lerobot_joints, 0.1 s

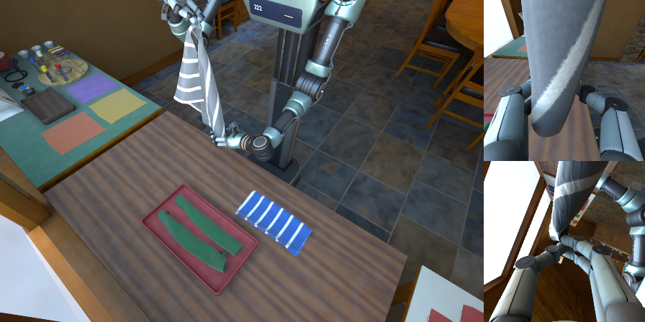R joints 34 11 123 81 -98 -140, 472 -57 1431, 20 92 -35, -90 3 -44, 0, tips 0 -4 143, 12 3 145, -12 5 146. L joints 16 -2 62 73 -88 -11, 487 -1 1024, -3 -96 -27, -100 3 0, 23, tips 0 19 143, 12 -21 145, -12 -20 144. Torso joints 931. Base. Camera 981 510 1724, -49 -38 -78, -61 79 0
{"right_j1.pos": 34.0, "right_j2.pos": 11.3, "right_j3.pos": 123.3, "right_j4.pos": 80.7, "right_j5.pos": -98.0, "right_j6.pos": -139.6, "right_grip.pos": 0, "right_thumb_x.pos": 0.0, "right_thumb_y.pos": -3.5, "right_thumb_z.pos": 143.2, "right_index_x.pos": 11.5, "right_index_y.pos": 2.6, "right_index_z.pos": 144.8, "right_middle_x.pos": -11.5, "right_middle_y.pos": 4.8, "right_middle_z.pos": 145.9, "left_j1.pos": 16.2, "left_j2.pos": -1.5, "left_j3.pos": 62.4, "left_j4.pos": 72.8, "left_j5.pos": -88.0, "left_j6.pos": -11.2, "left_grip.pos": 18, "left_thumb_x.pos": 0.0, "left_thumb_y.pos": 19.1, "left_thumb_z.pos": 142.7, "left_index_x.pos": 11.5, "left_index_y.pos": -21.2, "left_index_z.pos": 144.7, "left_middle_x.pos": -11.5, "left_middle_y.pos": -20.4, "left_middle_z.pos": 144.4, "t1.pos": 930.7, "forward.pos": 0.0, "left.pos": 0.0, "turn_left.pos": 0.0}

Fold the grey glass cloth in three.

{"right_j1.pos": 34.0, "right_j2.pos": 11.3, "right_j3.pos": 123.3, "right_j4.pos": 80.7, "right_j5.pos": -98.0, "right_j6.pos": -139.7, "right_grip.pos": 0, "right_thumb_x.pos": 0.0, "right_thumb_y.pos": 11.0, "right_thumb_z.pos": 134.8, "right_index_x.pos": 11.5, "right_index_y.pos": -8.8, "right_index_z.pos": 138.7, "right_middle_x.pos": -11.5, "right_middle_y.pos": -9.5, "right_middle_z.pos": 138.7, "left_j1.pos": 16.2, "left_j2.pos": -1.6, "left_j3.pos": 62.5, "left_j4.pos": 72.8, "left_j5.pos": -88.0, "left_j6.pos": -11.2, "left_grip.pos": 27, "left_thumb_x.pos": 0.0, "left_thumb_y.pos": 26.8, "left_thumb_z.pos": 145.2, "left_index_x.pos": 11.5, "left_index_y.pos": -26.3, "left_index_z.pos": 146.2, "left_middle_x.pos": -11.5, "left_middle_y.pos": -26.1, "left_middle_z.pos": 146.0, "t1.pos": 930.7, "forward.pos": -0.1, "left.pos": 0.0, "turn_left.pos": 0.0}
